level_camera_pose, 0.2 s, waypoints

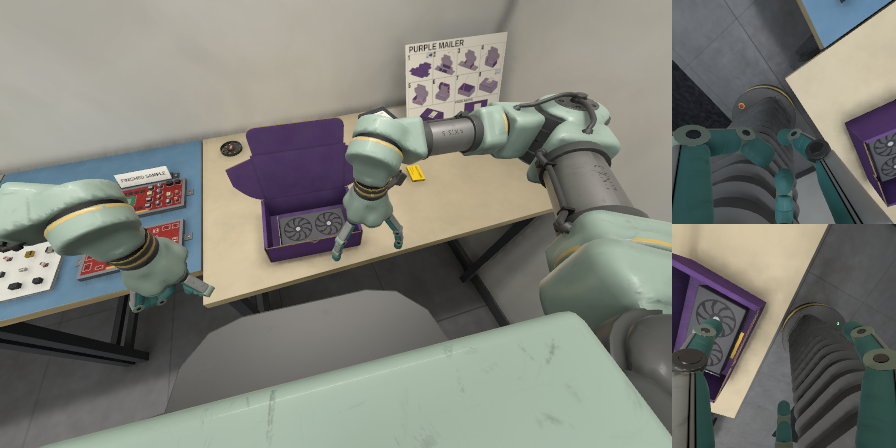R 60 474 298, 0 100 0, 22 0 -98, 142, tips 0 -82 146, 68 40 146, -68 39 147. L -286 474 173, 0 100 0, -22 0 98, 10, tips 0 0 147, 16 -10 109, -17 -9 108. Base. Head -13 55. Camera 633, 0 82 57, 100 0 0
R515618325500600500522500402142t500500500i500500500m500500500 L429619293500600500478500598010t500500500i500500500m500500500 B500500500 E500500

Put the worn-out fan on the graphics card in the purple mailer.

R515618324 L428619293500600500478500598010i500500501m500499500 B541494462 E501500
